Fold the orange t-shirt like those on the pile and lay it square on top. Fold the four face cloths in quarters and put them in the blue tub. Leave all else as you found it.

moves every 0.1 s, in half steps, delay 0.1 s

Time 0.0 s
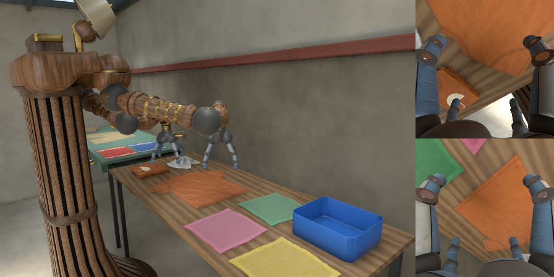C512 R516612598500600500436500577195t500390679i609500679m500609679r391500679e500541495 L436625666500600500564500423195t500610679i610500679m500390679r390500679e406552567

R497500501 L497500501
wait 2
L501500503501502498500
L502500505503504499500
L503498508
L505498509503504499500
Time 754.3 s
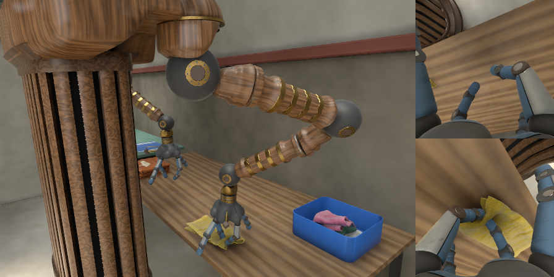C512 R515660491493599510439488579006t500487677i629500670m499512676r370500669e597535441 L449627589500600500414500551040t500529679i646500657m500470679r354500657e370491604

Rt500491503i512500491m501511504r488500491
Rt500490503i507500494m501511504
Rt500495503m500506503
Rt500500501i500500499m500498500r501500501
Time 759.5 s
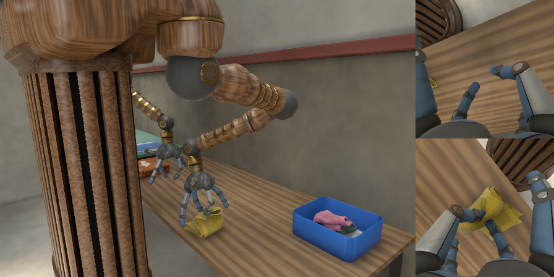C512 R495644515517596477442529576003t500487675i615500677m500510673r384500677e568528490 L449627589500600500414500551040t500529679i646500657m500470679r354500657e370491604

R488530512488500492500
R492528507492500494500
R495526506494500495500
R495526502495500496500m500484489
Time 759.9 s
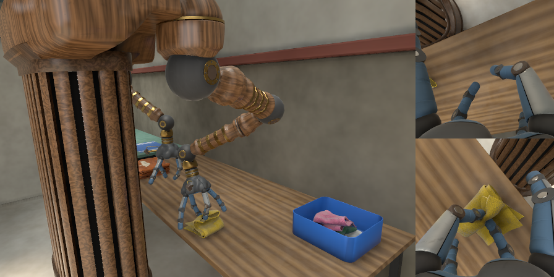C512 R493650518523592470444538574003t500487675i615500677m500509673r384500677e558533497 L449627589500600500414500551040t500529679i646500657m500470679r354500657e370491604

R497524501
R497520501501498498500
R498516499
R499510497500500500500
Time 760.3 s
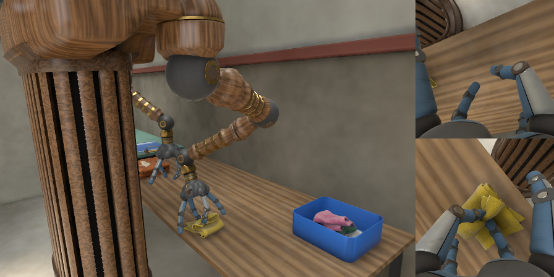C512 R492654518525591468444541572003t500487675i615500677m500509673r384500677e554537498 L449627589500600500414500551040t500529679i646500657m500470679r354500657e370491604

hold
hold
hold
hold
R500502500504500502500e501494503
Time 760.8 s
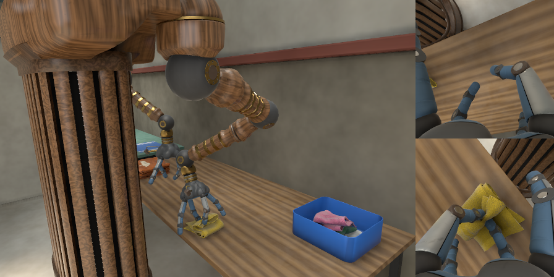C512 R492655518525591468444541573003t500487675i615500677m500509673r384500677e553538498 L449627589500600500414500551040t500529679i646500657m500470679r354500657e370491604

R497502501505500503500m500484490
R496502503506500505500t500511493m500485491
R496502503506500505500m500486491
R496502503506500505500t500507496i508500496m500491495r492500496
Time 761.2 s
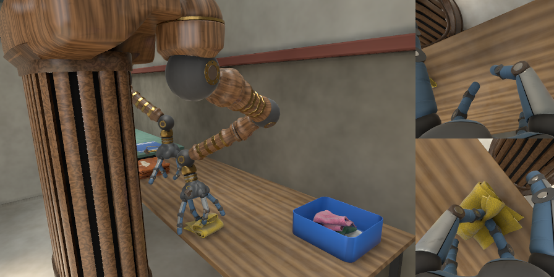C512 R492655519522593471443536574003t500487675i615500677m500509673r384500677e555537498 L449627589500600500414500551040t500529679i646500657m500470679r354500657e370491604

R495502502506500505500t500497501i517500491m500504502r480500489
R493500505508500506500t500490503i529500481m500513505r478500486
R490500511512500508500i523500484m500514506r480500487
R488498516514500509500t500487503m500516505r486500490
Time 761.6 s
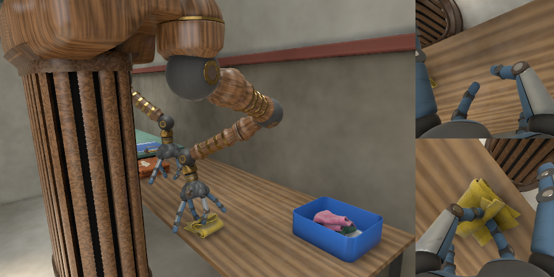C512 R490655521518595476442530576015t500481677i636500666m500516676r366500666e557537496 L449627589500600500414500551040t500529679i646500657m500470679r354500657e370491604

R484496519514500509500t500495501i506500495m500507502r491500493
R481496522513500511500t500494500m500507500
R481496522513500511500t500499500m500502500r498500498e507500495
R484498519510500507500t500496500m500504500e505496498
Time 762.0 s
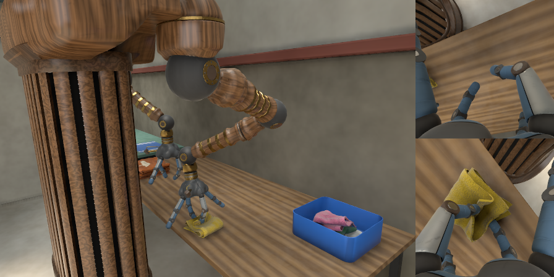C512 R486655526511598485440518578035t500472679i646500657m500527679r356500659e560537494 L449627589500600500414500551040t500529679i646500657m500470679r354500657e370491604

R488498516508500506500e504500497
R486500515508500506500t500496500m500504500r497500497e501502498
R487500514508500506500t500498500
R487500514506500505500t500498500m500503500
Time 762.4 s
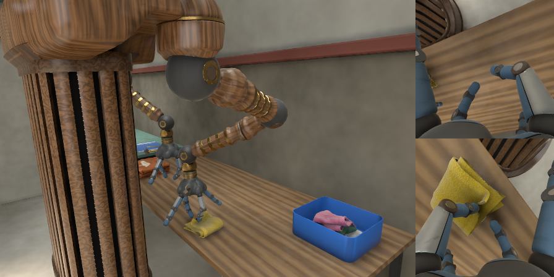C512 R483654530507599491439511579043t500468679i646500657m500531679r356500660e560537494 L449627589500600500414500551040t500529679i646500657m500470679r354500657e369491604

R486500515506500505500t500498500m500503500
R486502515507500504500m500502500
R487502514509500504500t500498500m500502500
R487502514508500506500
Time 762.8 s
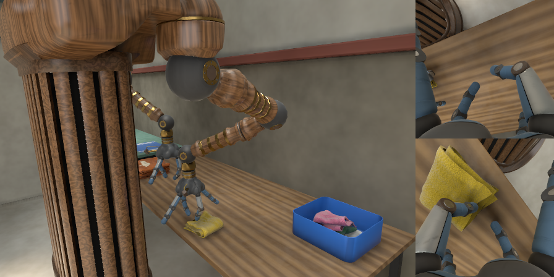C512 R480654534503600496439505579048t500466679i646500657m500534679r356500660e560538494 L449627589500600500414500551040t500529679i646500657m500470679r354500657e370491604

R489502513506500505500
R494502508
R497500501502500501500
hold
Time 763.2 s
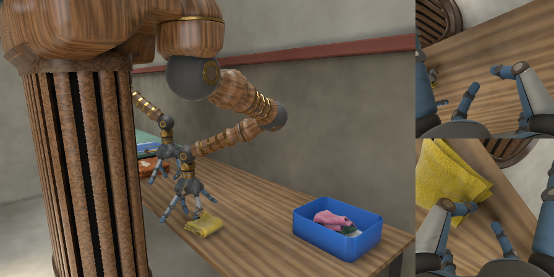C512 R478654537501600499439501579050t500465679i646500657m500535679r356500660e560539493 L449627589500600500414500551040t500529679i646500657m500470679r354500657e370491604

hold
R499502497
hold
R500490496500498500500t500497500m500503500
R503470495500494500500e509474504
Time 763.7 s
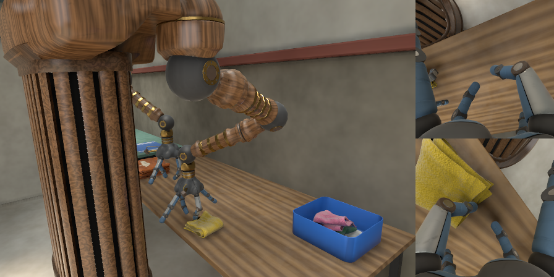C512 R478654537500600500439500579050t500465679i646500657m500535679r356500660e560539493 L449627589500600500414500551040t500529679i646500657m500470679r354500657e370491604

R507458495502488501500t500495500m500505500e516462503
R509456491500484500500m500504500
R511462487500480500500t500496500m500505500
R514472485500476500500t500496500m500504500
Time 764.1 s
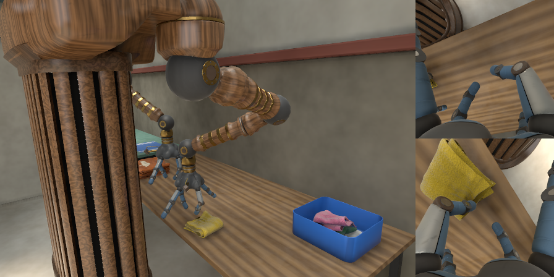C512 R479646536500600500433500574059t500461679i646500657m500539679r356500660e563532493 L449627589500600500414500551040t500529679i646500657m500470679r354500657e370491604

R517478484500474500500t500496500m500505500
R519482480500472500500t500496500m500504500
R520482477500470500500t500496500m500504500
R523484476498470499500t500495500m500505500e519466494
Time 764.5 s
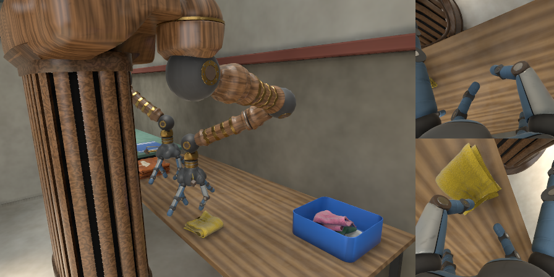C512 R483641533500600501420500560068t500456679i646500657m500544679r356500660e567527492 L449627589500600500414500551040t500529679i646500657m500470679r354500657e369491604

R524486474498470499500t500496500e517468493
R525490472500470500500t500495500m500505500e519470489
R527492471500470500500m500504500
R527494468500472500500t500495500m500505500
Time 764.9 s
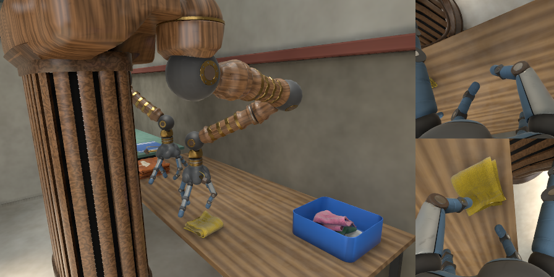C512 R488638528500600500408500539078t500451679i646500657m500549679r356500660e572520489 L449627589500600500414500551040t500529679i646500657m500470679r354500657e369491604

R528496469500474500500m500504500
R525498472500476500500t500497500m500503500
R521498475498480499500
R520500477498484499500
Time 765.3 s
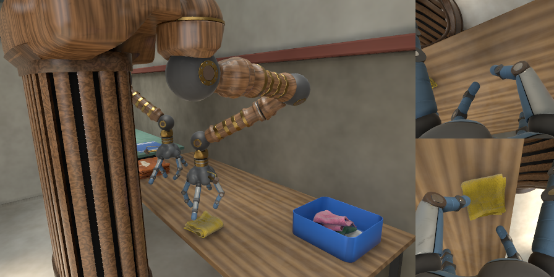C512 R494636522500600501402500520088t500446679i646500657m500554679r356500660e577515485 L449627589500600500414500551040t500529679i646500657m500470679r354500657e369491604

R514500485500490500500
R506500492
hold
hold
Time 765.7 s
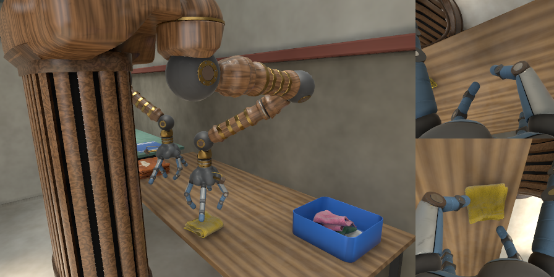C512 R497636519500600500401500511089t500445679i646500657m500554679r356500660e579513483 L449627589500600500414500551040t500529679i646500657m500470679r354500657e369491604

hold
Rt500497501i498500502m500503501r498500499
Rt500484504i490500508m500516503r507500505
Rt500464504i477500515m500536503r520500513
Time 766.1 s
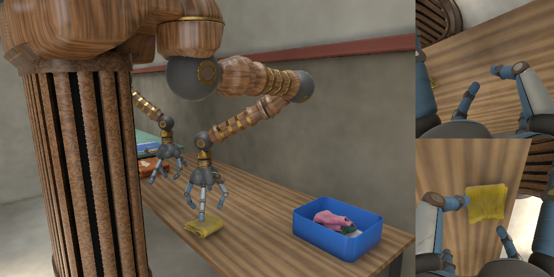C512 R497636519500600500401500512092t500444679i645500658m500556680r356500659e579513483 L449627589500600500414500551040t500529679i646500657m500470679r354500657e369491604

Rt500454500i469500518m500543500r530500517
Rt500463496i473500513m500541496r527500514
Rt500479496i484500508m500525496
Rt500490497i493500503
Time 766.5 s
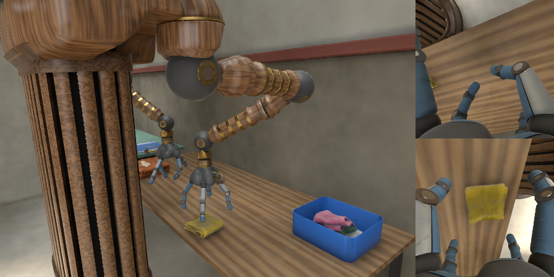C512 R497636519500600500401500512187t500396680i614500677m500602681r386500677e579513483 L449627589500600500414500551040t500529679i646500657m500470679r354500657e369491604

hold
hold
Rt500502500i497500500m500498500r503500500
R500502496t500504500
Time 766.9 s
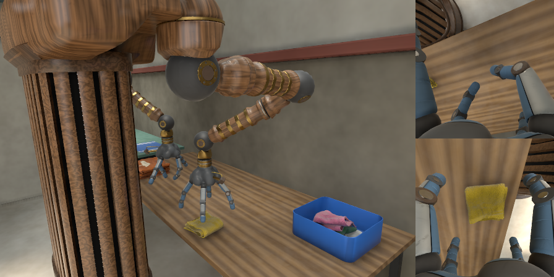C512 R497636519500600500401500512195t500390678i609500679m500609679r390500679e579513483 L449627589500600500414500551040t500529679i646500657m500470679r354500657e369491604

Rt500504500m500498500r503500500
R501504494502498501500t500502501i497500501m500498501r503500501
R501504494t500508502i488500503m500488503r513500503
R503504495502500501500t500504500i495500500m500496500r505500500
R503504495502500501500r503500499
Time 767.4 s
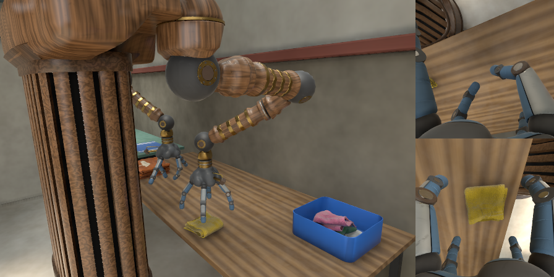C512 R497637518500600501401499511191t500395680i604500680m500605680r396500680e580514482 L449627589500600500414500551040t500529679i646500657m500470679r354500657e369491604

R502506492t500501499i500500498m500501498r500500498
R502506492504500502500i498500499m500499499r503500499
R504506493t500503500i496500500m500497499r504500500
R504504493501498503500t500504500i495500500m500496500r505500500e504494495
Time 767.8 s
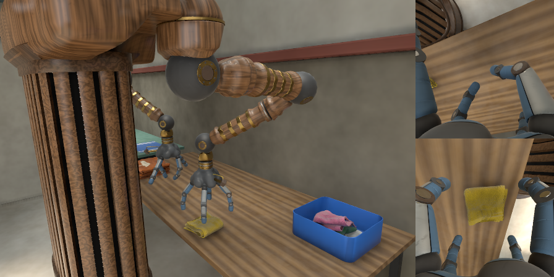C512 R497638517499600502401498511182t500399679i599500679m500601679r401500679e581514481 L449627589500600500414500551040t500529679i646500657m500470679r354500657e369491604

R502504492503498504500t500504500i495500500m500496500r504500500
R501506494t500506500i496500500m500496500r505500500
R502508492504500502500t500503500i496500500m500496500r504500500
R504508493t500505500i495500500m500496500r505500500
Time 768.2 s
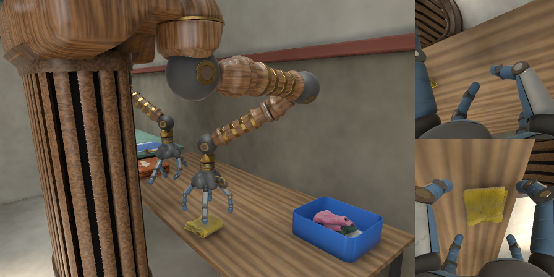C512 R498639516497600504401496510173t500404679i594500679m500596679r406500679e582514479 L449627589500600500414500551040t500529679i646500657m500470679r354500657e369491604

R504508491504498502500t500502500m500496500r504500500
R504508493t500504500i495500500m500496500r506500500
R504506493503500504500i495500500m500496500
R502506492503500504500t500505500i495500500m500493500r506500500
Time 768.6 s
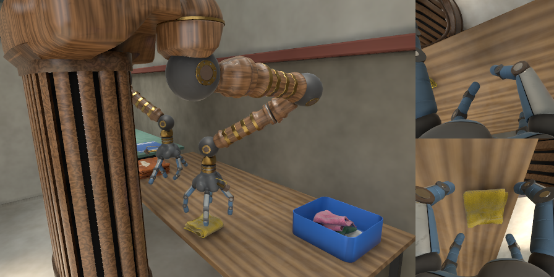C512 R499640515496600506401495509163t500409679i589500679m500592679r412500679e584516477 L449627589500600500414500551040t500529679i646500657m500470679r354500657e369491604

R502508492504498502500t500508500i495500500m500495500
R504510493504498502500t500505500i495500500m500495500r506500500
R504510493t500507500i495500500m500495500
R502510492504500502500t500503500i495500500m500495500r506500500
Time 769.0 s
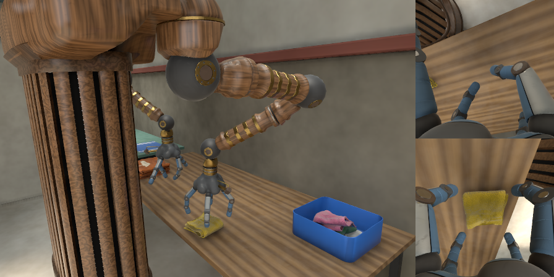C512 R499642514494599508401493508150t500416679i583500679m500586679r418500679e585517474 L449627589500600500414500551040t500529679i646500657m500470679r354500657e369491604

R502510492504500502500t500506500i495500500m500495500
R504508493503498504500t500503500i495500500m500495500r506500500
R504508493503498504500t500502500i495500500m500495500r504500500
R504510493504500502500t500503500i495500500m500495500r505500500
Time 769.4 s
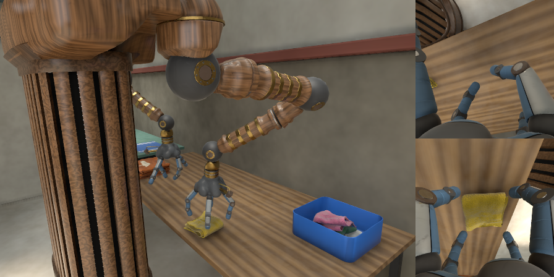C512 R500644513492599510401491507139t500422679i578500679m500580679r423500679e587519472 L449627589500600500414500551040t500529679i646500657m500470679r354500657e369491604

R504510493504500502500t500502500i495500500m500495500
R503510495504498502500t500505500i495500500m500495500r505500500
R503510495503498504500t500503500i495500500m500495500r504500500
R504510493503500504500t500507500i495500500m500495500r505500500
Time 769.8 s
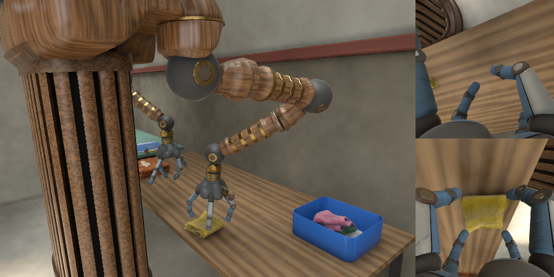C512 R501645512490599512401489506131t500424679i572500679m500575679r428500679e588521469 L449627589500600500414500551040t500529679i646500657m500470679r354500657e369491604

R504510493504500502500t500504500i495500500m500495500r505500500
R501510494t500506500i495500500m500495500r505500500
R500510496t500505500i495500500m500495500r505500500
R502510496t500505500i495500500m500495500r505500500
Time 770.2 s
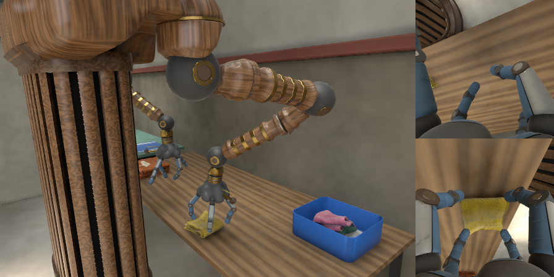C512 R501648511488598514401487506119t500430679i567500679m500569679r434500679e589523466 L449627589500600500414500551040t500529679i646500657m500470679r354500657e369491604

R503510495t500505500i495500500m500495500r505500500
R503510495t500505500i495500500m500495500r505500500
R503510495t500505500i495500500m500495500r505500500
R503510495t500505500i495500500m500495500r505500500
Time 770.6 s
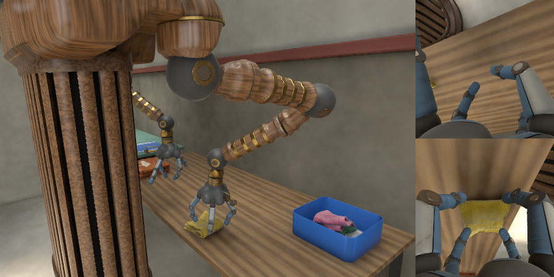C512 R502650511488598514401487506107t500437679i561500679m500564679r439500679e589524466 L449627589500600500414500551040t500529679i646500657m500470679r354500657e369491604

R500510496t500506500i495500500m500495500r505500500
R500508496t500506500i495500500m500495500r505500500
R502508496t500506500i495500500m500495500r505500500
R502508496t500506500i495500500m500495500r505500500
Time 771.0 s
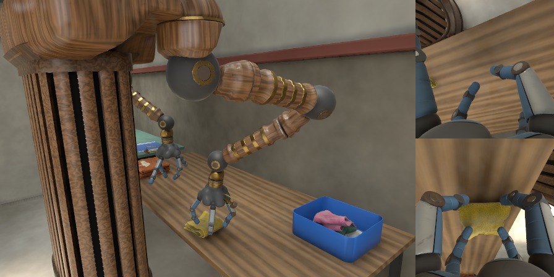C512 R502651510488598514401487506095t500444679i556500679m500558679r445500679e589525465 L449627589500600500414500551040t500529679i646500657m500470679r354500657e369491604

R501508498t500505500i495500500m500495500r505500500
R501508498t500506500i495500500m500495500r505500500
R502508496i495500500m500495500r504500500
R500506496t500504500i496500500m500495500r504500500
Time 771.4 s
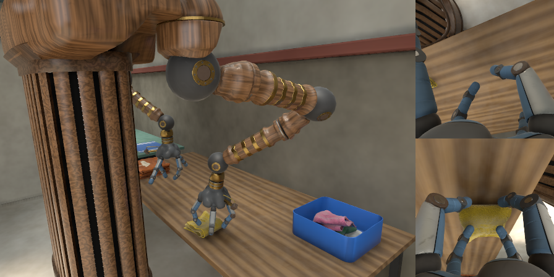C512 R502653510488598514401487506082t500451679i550500679m500552679r450500679e589527465 L449627589500600500414500551040t500529679i646500657m500470679r354500657e369491604

R500506496t500501500i499500500m500498500r501500500
Rt500506498i493500498m500493498r506500498
Rt500501500i499500500m500497500r501500500
R499502497m500498500
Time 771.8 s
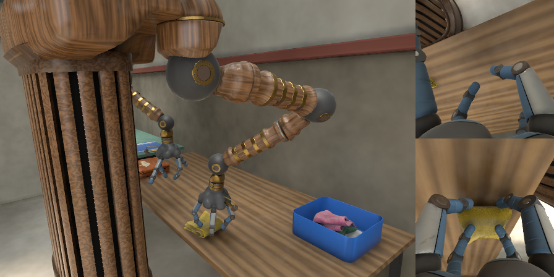C512 R502654510488598514401488506074t500455679i546500679m500548679r454500678e589527464 L449627589500600500414500551040t500529679i646500657m500470679r354500657e369491604

Rt500497501
hold
Rt500499500
R501506498
R501514498
R500520496
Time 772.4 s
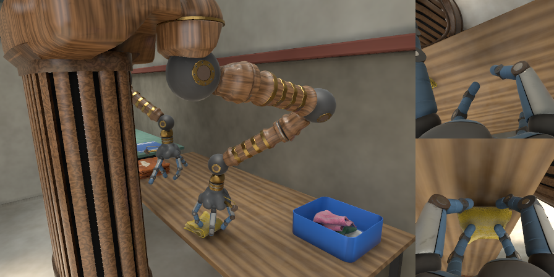C512 R502655510488598514401488506072t500454679i545500679m500546679r455500679e589528464 L449627589500600500414500551040t500529679i646500657m500470679r354500657e369491604

R500520496e496508503
R502518496
R501516498t500503500i498500500m500498500r502500500
R499512497502500501500t500504499i494500499m500494499r506500499
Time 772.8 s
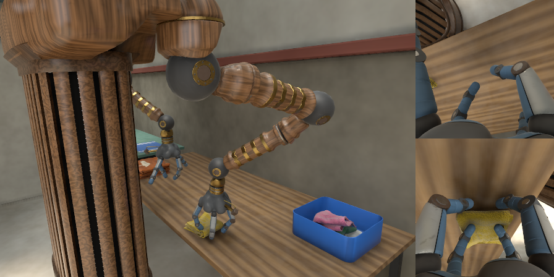C512 R503658510488598514401487506072t500455679i545500679m500546679r454500679e588530465 L449627589500600500414500551040t500529679i646500657m500470679r354500657e369491604

R498512499503500504500t500511497i484500495m500484495r516500495
R497510501t500518493i474500489m500473489r526500489
R497508501503500504500t500518492i474500488m500473488r527500488
R497506501t500514495i481500492m500480492r520500492
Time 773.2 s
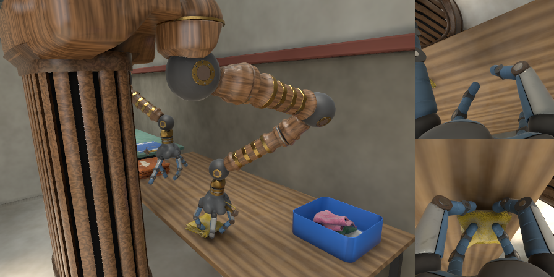C512 R502659510487598515401486505048t500465676i531500674m500533675r467500675e588531464 L449627589500600500414500551040t500529679i646500657m500470679r354500657e370491604

R498504499503500504500t500508498i490500497
R496502500505500504500t500506500m500490497r510500497
Rt500507499i492501498m500489496r511501496
R497502501504500502500t500507498i491501497m500488495r513501495
